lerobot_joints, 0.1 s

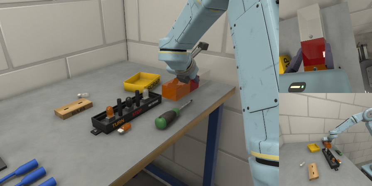R joints 50 32 18 103 -91 52 -82, 461 -442 53, 1 -71 -70, -100 0 -1, 58. Torso joints 343. Camera 87 220 352, 64 -65 -42, -73 -69 -5
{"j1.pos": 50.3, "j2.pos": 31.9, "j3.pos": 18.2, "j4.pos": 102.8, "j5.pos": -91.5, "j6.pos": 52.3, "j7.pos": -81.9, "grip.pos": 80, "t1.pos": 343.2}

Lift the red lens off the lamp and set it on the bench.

{"j1.pos": 50.0, "j2.pos": 32.9, "j3.pos": 17.6, "j4.pos": 103.2, "j5.pos": -92.7, "j6.pos": 51.7, "j7.pos": -79.9, "grip.pos": 74, "t1.pos": 343.4}
